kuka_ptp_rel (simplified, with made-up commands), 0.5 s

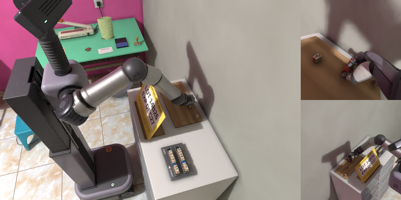R joints 119 -9 0 84 107 -19 -89, 606 -22 34, -3 37 -93, 100 8 0, 13, tips 13 22 104, 13 57 105, 5 37 62, -8 33 55. Torso joints 814. Base. Camera 264 -672 899, 14 63 -76, 97 -23 -2

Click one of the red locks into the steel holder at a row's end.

PTP_REL {A1 -0.18, A2 -0.08, A3 -0.07, A4 -0.04, A5 0.44, A6 -0.08, A7 -0.38}
GRIP(1.4)
SET_thumb({thumb_x 0.2, thumb_y 8.1, thumb_z 0.0})
SET_index({index_x 0.7, index_y -8.4, index_z 0.2})
